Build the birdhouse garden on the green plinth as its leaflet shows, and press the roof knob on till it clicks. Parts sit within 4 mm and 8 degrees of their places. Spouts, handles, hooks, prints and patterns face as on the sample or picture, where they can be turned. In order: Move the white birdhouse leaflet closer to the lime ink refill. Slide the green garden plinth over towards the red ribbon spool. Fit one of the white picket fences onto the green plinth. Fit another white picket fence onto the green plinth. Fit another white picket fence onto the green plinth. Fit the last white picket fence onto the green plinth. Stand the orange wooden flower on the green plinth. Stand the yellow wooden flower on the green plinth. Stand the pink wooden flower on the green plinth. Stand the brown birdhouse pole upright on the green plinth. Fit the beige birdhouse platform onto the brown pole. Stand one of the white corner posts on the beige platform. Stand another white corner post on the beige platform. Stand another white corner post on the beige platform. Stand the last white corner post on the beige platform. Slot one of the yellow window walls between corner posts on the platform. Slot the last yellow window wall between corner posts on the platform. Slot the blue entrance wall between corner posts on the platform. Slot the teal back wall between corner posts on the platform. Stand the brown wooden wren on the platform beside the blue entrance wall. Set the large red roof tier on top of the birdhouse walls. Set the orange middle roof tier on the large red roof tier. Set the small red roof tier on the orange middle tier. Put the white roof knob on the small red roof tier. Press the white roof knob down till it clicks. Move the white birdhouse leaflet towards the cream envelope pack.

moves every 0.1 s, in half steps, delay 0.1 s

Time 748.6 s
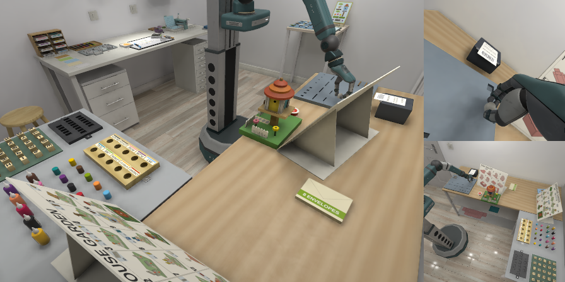C538 R651622493500600500556500417015t516531624i524561625m506561626e596508566

hold
hold
hold
Rm500496498
hold
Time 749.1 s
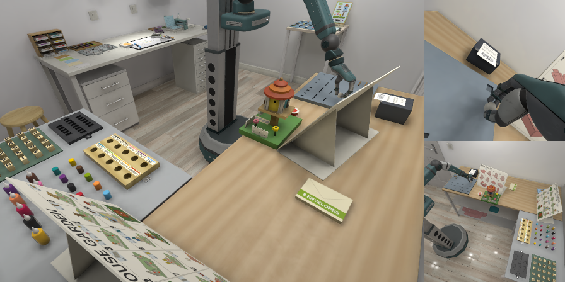C538 R651622493500600500556500417015t516531624i524561625m507561626e596508566

hold
R500496500
R500486500e500486500
R500472500e500472500
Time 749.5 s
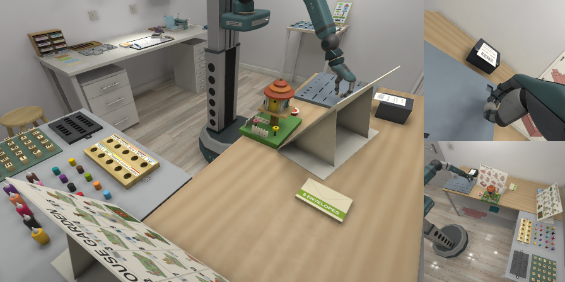C538 R651621493500600500556500417015t516531624i524561625m507560625e595506566

R500458500e500460500
R500448500e498450502
R500448500e498450502
R500458500e500458500
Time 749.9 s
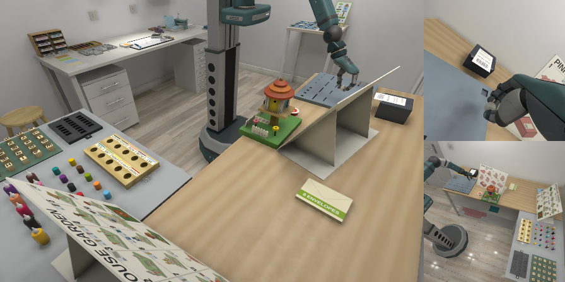C538 R651611493500600500556500417015t516531624i524561625m507560625e595497567

R500460500e500460500
R500462500e500460500
R500460500e500460500
R500458500e500458500
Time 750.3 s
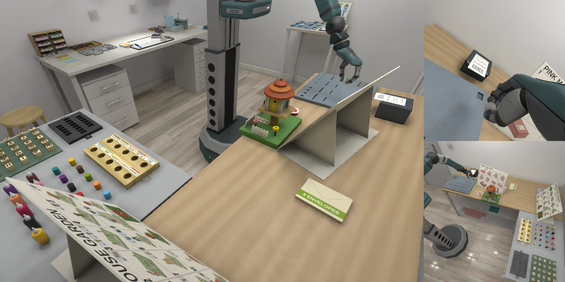C538 R651602493500600500556500417015t516531624i524561625m507560625e595488567

R500456500e500456500
R500456500e500456500
R500462500e502462500
R500476500e502472498
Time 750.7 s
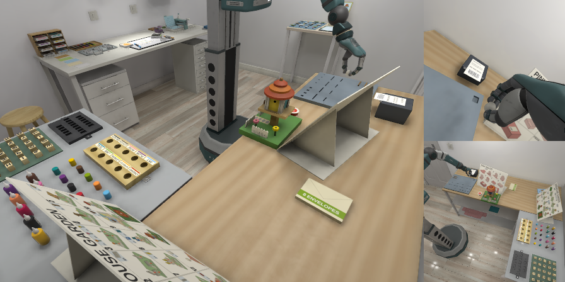C538 R651593493500600500556500417015t516531624i524561625m507560625e595479567

R500490500
hold
hold
hold
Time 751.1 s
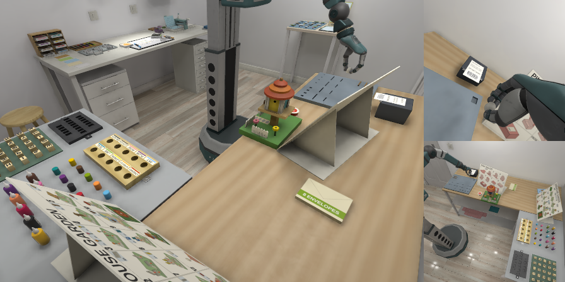C538 R651592493500600500556500417015t516531624i524561625m507560625e596478566

hold
R484492491500502500500
R467482480500506500500
R451472470500508500500
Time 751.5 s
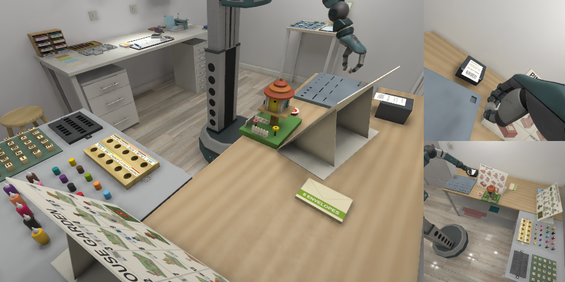C538 R648590491500600500555500416015t516531624i524561625m507560625e594476566

R437466462500512502500
R424462459500514502500
R415460455500514500500
R410460454500516500500
